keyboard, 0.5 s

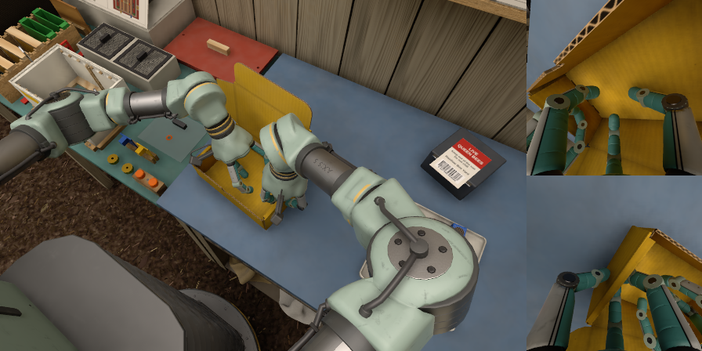R 11 680 299, -2 100 2, -75 -3 66, 4, tips 0 -15 144, 6 5 142, -6 5 142. L -62 694 361, 35 88 -31, -67 47 58, 49, tips 0 32 145, 28 -16 147, -29 -17 146. Base. Camera 1524, -5 88 47, 100 5 0

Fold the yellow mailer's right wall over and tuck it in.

R> f5 z6 thumb 0 3 -2 index -4 -1 -4 middle 4 -1 -4 L> r19 w1 z9 thumb 0 0 1
